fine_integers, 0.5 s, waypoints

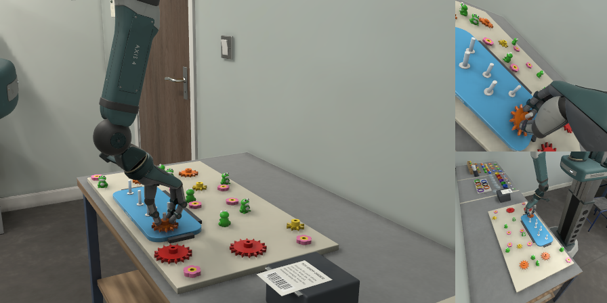R 432 90 54, 0 0 -100, 98 19 0, 15, tips 15 30 125, 25 61 126, 6 60 126. Base. Camera 212 -945 503, 32 91 -27, 94 -34 0
43185,9038,5352,-19930,-24277,-27,1498,1496,3044,12454,2458,6072,12576,641,6011,12552,0,0,0

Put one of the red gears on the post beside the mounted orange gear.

42433,901,5832,-22457,-21984,-30,3895,1493,2015,12428,2365,7413,12487,641,7411,12452,1,0,0
